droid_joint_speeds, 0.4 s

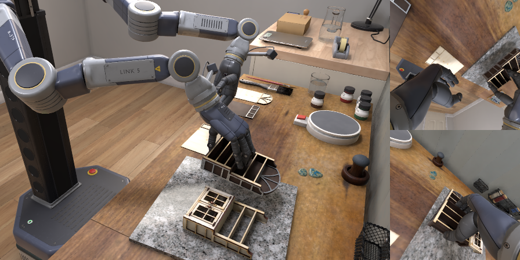R joints 14 66 -61 53 36 -63 31, 703 -101 97, 1 1 -100, 100 7 1, 61, tips 17 5 125, 20 81 125, 3 80 125, -13 79 122, -28 87 110. L joints -23 77 87 51 -42 -108 59, 594 56 140, -10 -98 -19, -2 -19 98, 24, tips 15 -27 124, 21 -66 125, 4 -66 126, -13 -67 122, -27 -69 109. Torso joints 517. Camera 891 -687 548, -36 76 -54, 89 46 5

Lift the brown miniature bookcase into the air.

[0.40, -0.19, 0.05, 0.43, 0.43, 0.09, -0.84, 0.53, 0.000, 0.000, 0.000, 0.000, 0.000, 0.000, 0.000, 0.000, 0.000, 0.000, 0.000, 0.000, 0.000, 0.003, -0.001, 0.00, 0.00, 0.00, 0.00, 0.00, 0.00, 0.00, 0.75, 0.000, 0.000, 0.000, 0.000, 0.000, 0.000, 0.000, 0.000, 0.000, 0.000, 0.000, 0.000, 0.000, 0.000, 0.000, 0.000]
